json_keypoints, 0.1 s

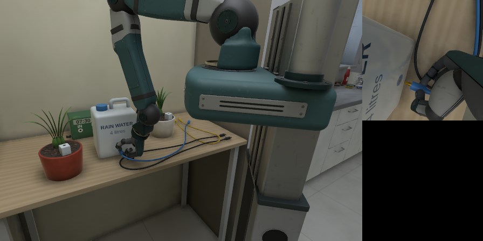R 434 -118 39, 89 3 -46, -43 -29 -85, 3, tips 17 32 107, 18 56 109, 6 46 62. Base. Camera 89 574 466, 14 -92 -35, -99 -17 4
{"arm": {"points": [327.3, -121.7, 94.2, 438.8, -114.1, 49.0, 428.8, -120.9, 29.0], "thumb": [17.2, 32.4, 106.5], "index": [18.5, 56.0, 108.8], "middle": [6.4, 45.5, 62.5]}, "base": [0.0, 0.0, 0.000]}

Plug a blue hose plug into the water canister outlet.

{"arm": {"points": [328.4, -124.1, 94.0, 439.2, -117.1, 47.5, 430.6, -122.9, 30.4], "thumb": [16.5, 36.6, 102.3], "index": [21.3, 44.4, 101.3], "middle": [6.4, 45.5, 62.6]}}
